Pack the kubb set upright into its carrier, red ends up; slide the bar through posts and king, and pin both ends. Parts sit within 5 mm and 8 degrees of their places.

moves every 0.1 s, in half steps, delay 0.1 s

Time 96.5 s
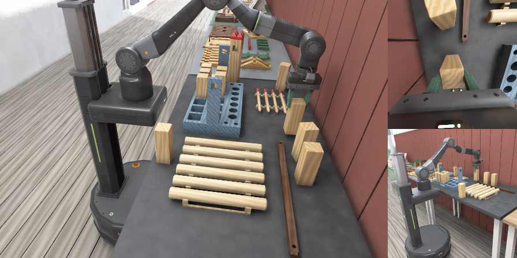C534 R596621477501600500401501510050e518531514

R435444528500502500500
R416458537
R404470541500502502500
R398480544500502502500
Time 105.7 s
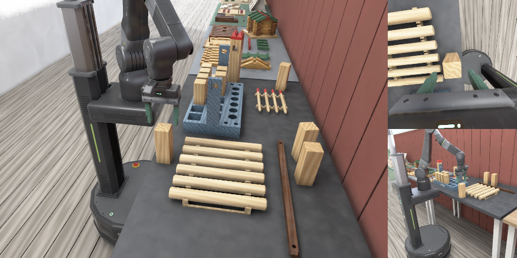C534 R476622437500600501402500518076e457499499

R498538502498500500500
R498530502
R500518502
hold
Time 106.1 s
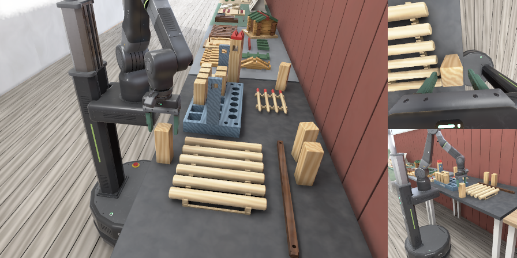C534 R476629437500600500402500518076e460501495

hold
hold
R500500502500500500460
R500500502500500500460
R500498502500500500460
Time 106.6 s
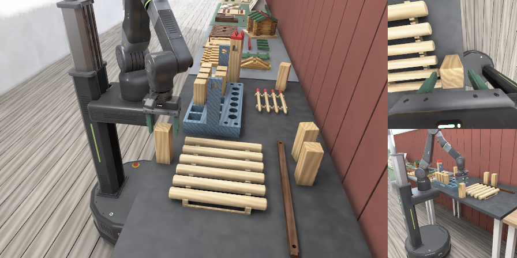C534 R476630437500600500402500518076e460501495

hold
R498498502500500500460
R498500502500500500490
R500500502500500500490
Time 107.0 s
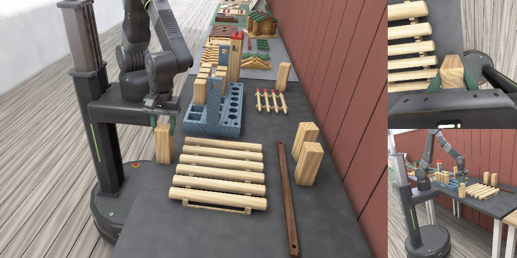C534 R476630437500600500402500518049e460501495

R500500502500500500490
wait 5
R500490502
R500478504
R500460508
